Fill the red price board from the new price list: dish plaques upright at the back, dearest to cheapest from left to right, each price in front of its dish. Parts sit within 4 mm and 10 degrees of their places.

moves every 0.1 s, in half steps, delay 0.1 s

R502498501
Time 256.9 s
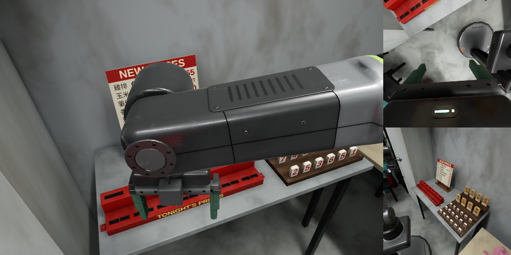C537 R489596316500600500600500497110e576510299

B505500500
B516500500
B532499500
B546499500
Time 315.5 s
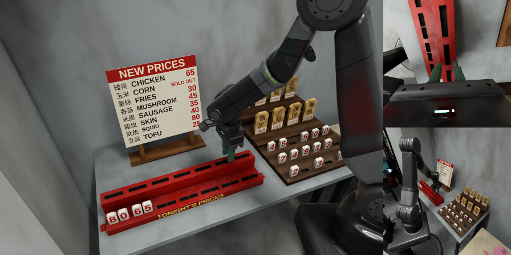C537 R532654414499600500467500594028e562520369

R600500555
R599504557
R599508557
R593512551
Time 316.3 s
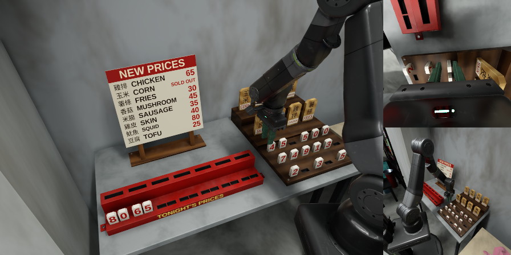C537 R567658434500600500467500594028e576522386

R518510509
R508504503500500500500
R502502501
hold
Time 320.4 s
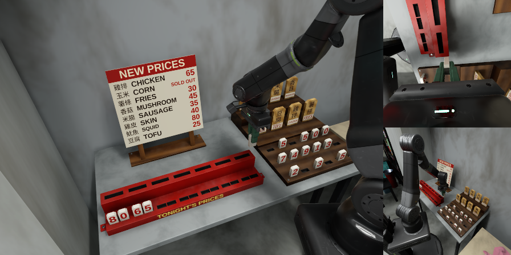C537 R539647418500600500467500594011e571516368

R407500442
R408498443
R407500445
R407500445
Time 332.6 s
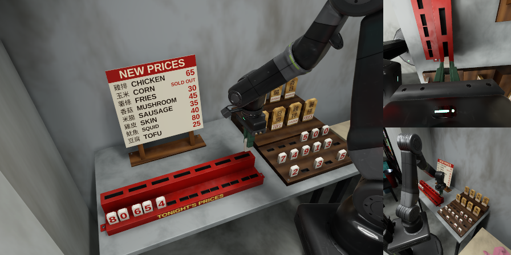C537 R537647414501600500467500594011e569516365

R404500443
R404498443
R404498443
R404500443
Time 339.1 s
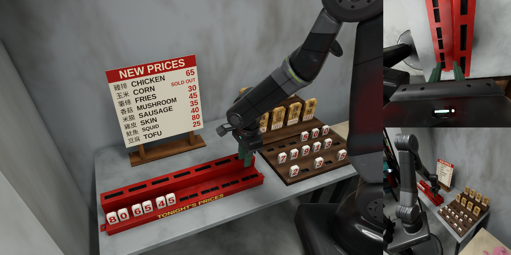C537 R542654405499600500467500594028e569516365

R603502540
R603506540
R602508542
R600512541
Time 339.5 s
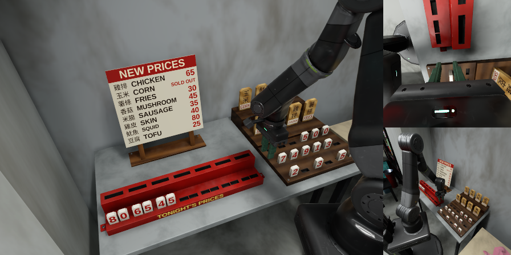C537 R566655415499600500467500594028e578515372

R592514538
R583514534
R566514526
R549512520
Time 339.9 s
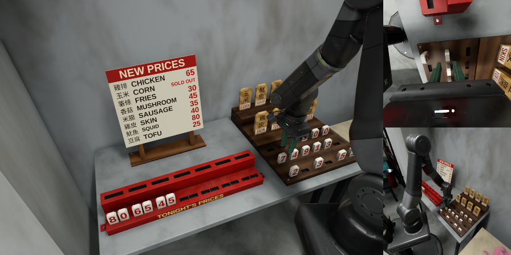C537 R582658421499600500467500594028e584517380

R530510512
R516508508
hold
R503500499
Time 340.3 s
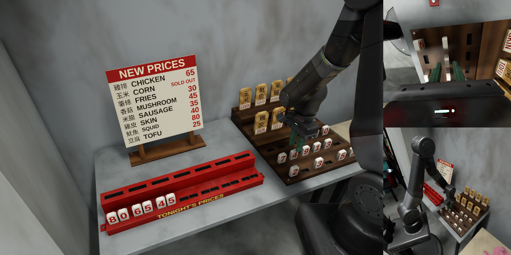C537 R588660424500600500467500594028e586518383

R501500498
hold
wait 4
R499500497
hold
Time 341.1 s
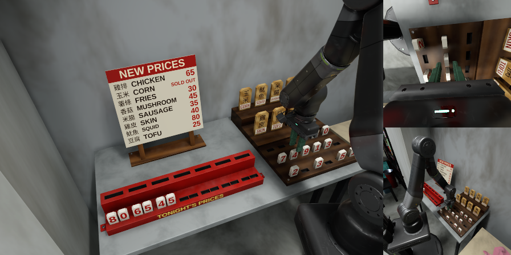C537 R588660424500600500467500594028e586518383

hold
hold
R501510498
R501522498
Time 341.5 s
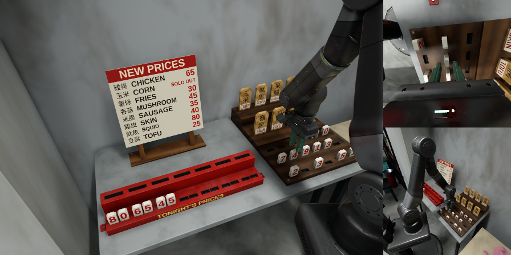C537 R588662424500600500467500594028e585519384

R501532498
R499538497
R499532497
R501520498
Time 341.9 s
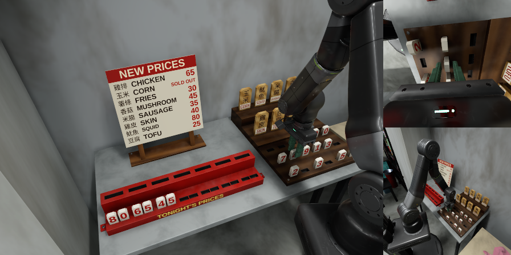C537 R588668424500600500467500594028e583523391

R501508498500500500500
hold
hold
R501500498500500500472
hold
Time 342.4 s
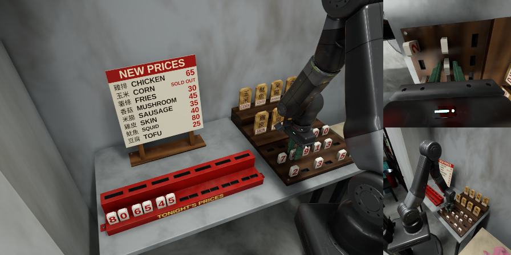C537 R588670424500600500467500594028e582524392

hold
hold
hold
hold
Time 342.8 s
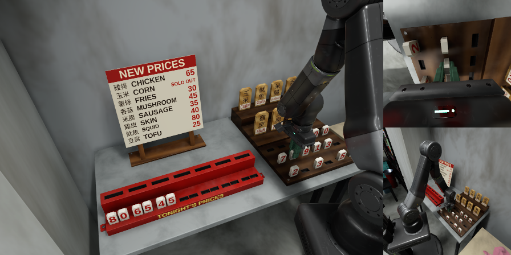C537 R588670424500600500467500594011e582524393

R500496500
R500490500
R501478498
R499452497
R495428497
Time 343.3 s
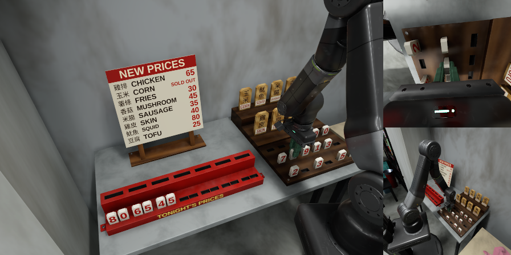C537 R588666424500600500467500594011e584521387

R482422491
R469432485
R450458477
R433482471
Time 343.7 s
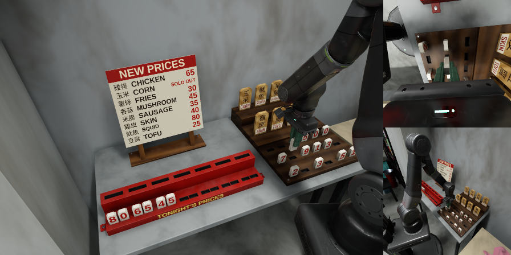C537 R581651421500600500467500594011e586514372

R417496466
R406498461
R401500458
R400500456
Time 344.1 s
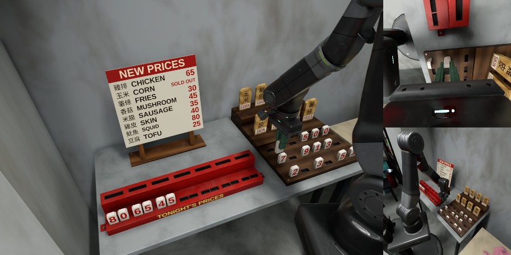C537 R565650414501600500467500594011e579513366

R397500457
R397500457
R398500455
R398502455
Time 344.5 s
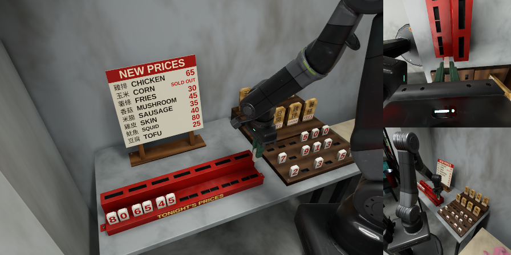C537 R540650403501600500467500594011e570515361

R398504458
R398508458
R397512457
R397516457
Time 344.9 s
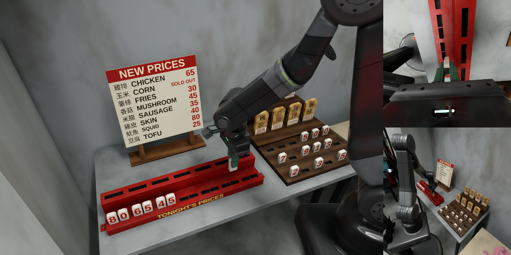C537 R518652394501600500467500594011e558518358

R400518456
R403520459
R408520462
R417520466
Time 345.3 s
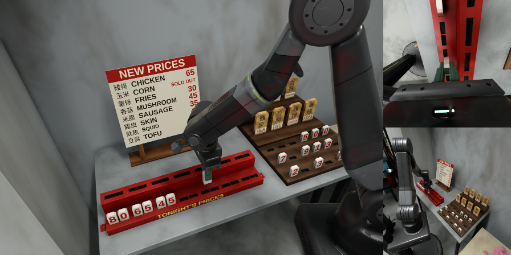C537 R497656385501600500467500594011e545525354

R435520472
R452520478
R470516488
R484512492
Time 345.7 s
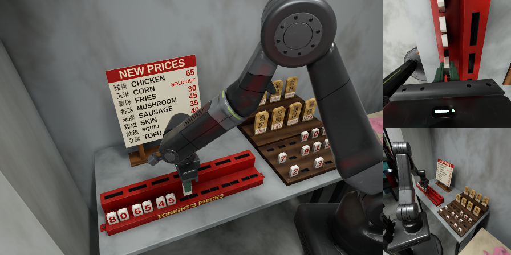C537 R485660380500600500467500594011e537530352

hold
R500502500
hold
hold
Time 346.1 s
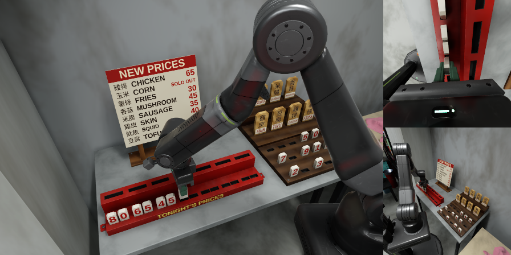C537 R484661380500600500467500594011e536531352

hold
hold
hold
R503498502
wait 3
R501502498
R501506498
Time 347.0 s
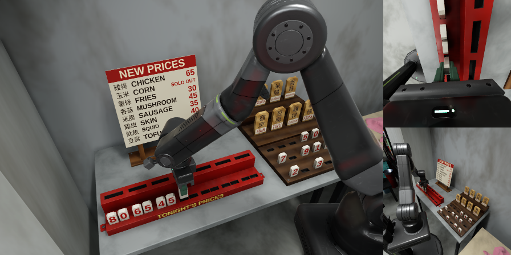C537 R485661380500600500467500594011e536531352

R503510499
R502510501
R502510501
R502510501
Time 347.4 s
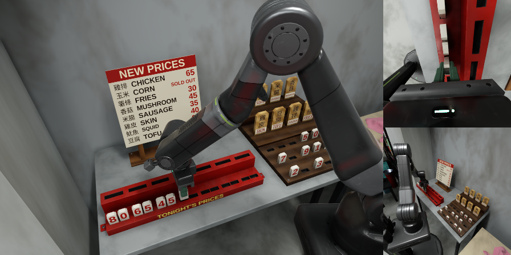C537 R485664380500600500467500594011e534532352

R503510499
R501510498
R500510500
R502510501
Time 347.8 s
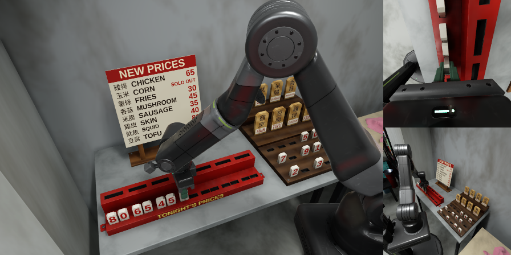C537 R484666380500600500467500594011e533533353

R502508501500500500517
R503504499
hold
hold
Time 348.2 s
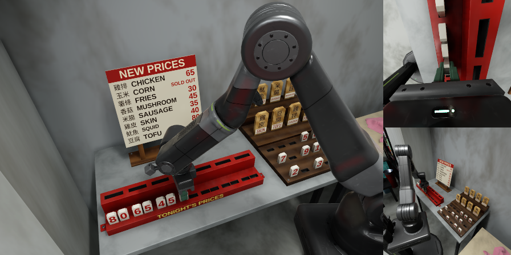C537 R485668380500600500467500594014e532534353

hold
hold
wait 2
R502490501
R502476501
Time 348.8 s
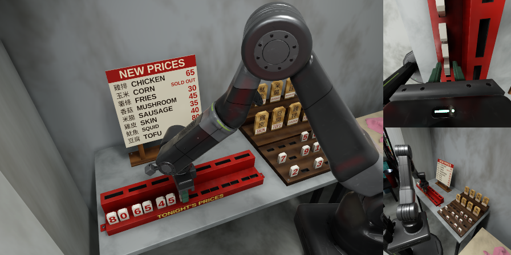C537 R485666380500600500467500594028e533534353

R506452502
R511436505
R526444512
R539462521
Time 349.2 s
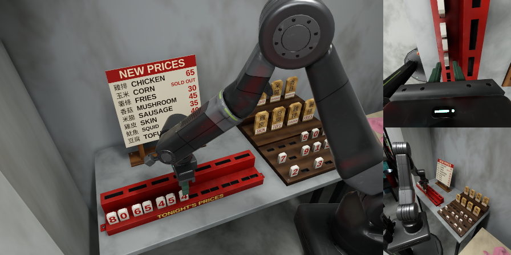C537 R488655382500600500467500594028e541527352

R557482530
R575494539
R587500546
R596498550
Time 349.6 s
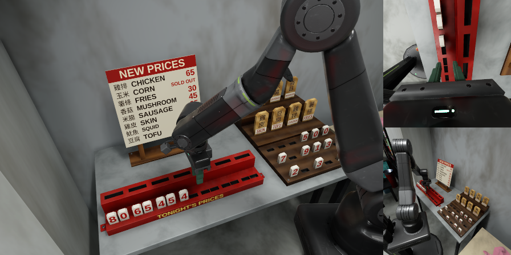C537 R504654391500600500467500594028e549523356

R599500552
R601500553
R601500553
R601498553
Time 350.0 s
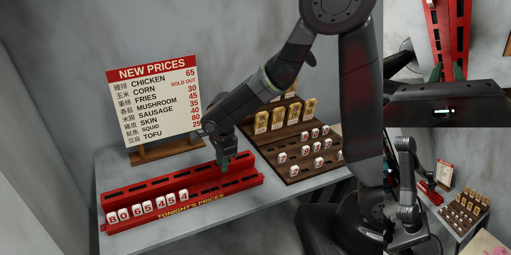C537 R523654401500600499467500594028e559519362

R599498552
R599498552
R601500553
R601500553
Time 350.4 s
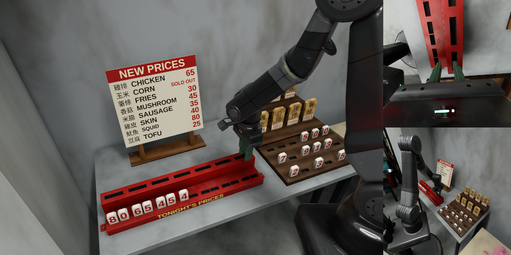C537 R544654412500600499467500594028e568517369

R602500552
R601500553
R601500553
R601502553
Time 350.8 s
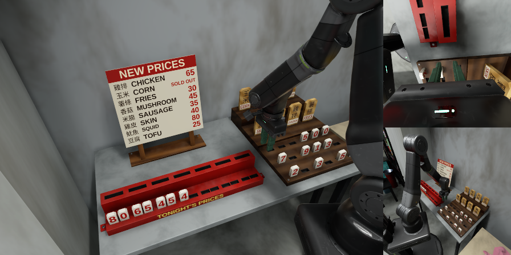C537 R565654424499600499467500594028e577517376

R599506552
R599508552
R601508553
R601508553
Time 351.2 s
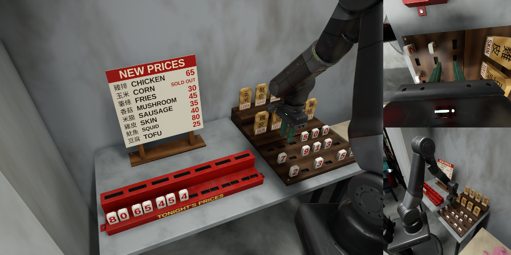C537 R586656435499600500467500594028e586519385

R600510555
R598510554
R592508550
R583508544
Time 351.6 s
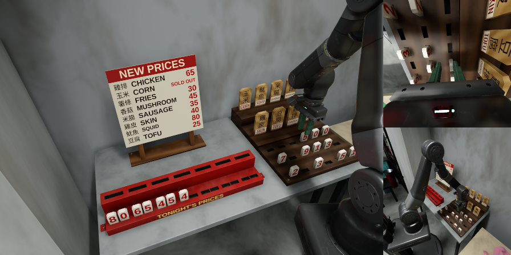C537 R607658447500600499467500594028e596523395

R567508536
R550508525
R531506515
R516504508
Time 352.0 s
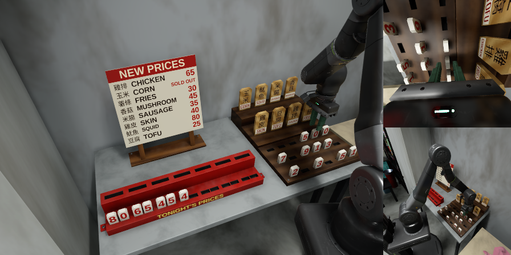C537 R619660453500600499467500594028e602527400

R507502504
hold
R499500497
hold
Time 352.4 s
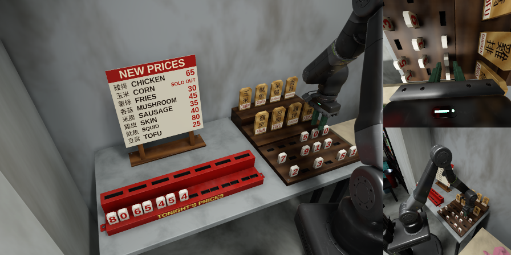C537 R619660453500600500467500594028e603527401

hold
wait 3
R498498496
hold
hold
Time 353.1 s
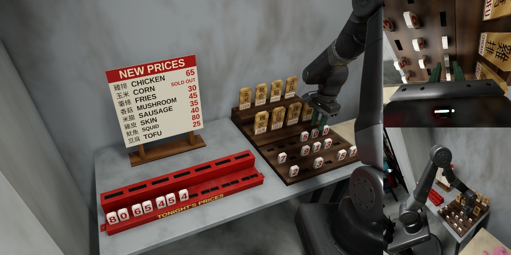C537 R619660453500600500467500594028e603527400

hold
R500510500
R498522499
R498534499
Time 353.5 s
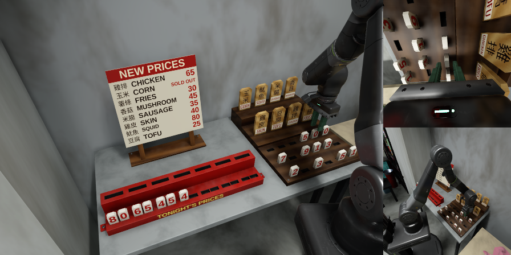C537 R619662453500600500467500594028e602528402

R499538497
R501532498
R501520498
hold
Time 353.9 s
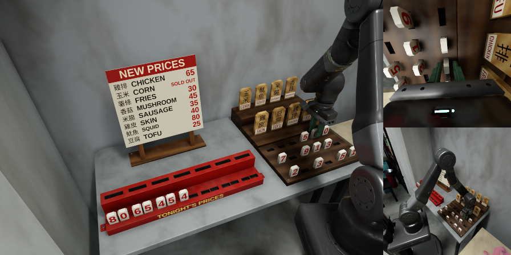C537 R619670453500600500467500594028e603532407

R499502497
hold
R498498499500500500472
R500498500
hold
